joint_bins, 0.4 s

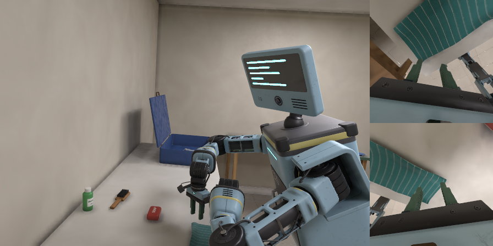R joints 97 27 -96 106 -103 84 36, 419 -86 77, -2 -2 -100, 70 -72 0, 45. L joints 78 30 -83 129 62 -99 50, 307 84 76, 1 -1 -100, -70 -71 0, 45. Torso joints 462. Base. Camera 374 1017 662, 11 -98 -16, -99 -12 6

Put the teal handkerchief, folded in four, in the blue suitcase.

124 117 134 110 131 132 171 105 122 116 132 122 120 120 178 105 128 128 128 128
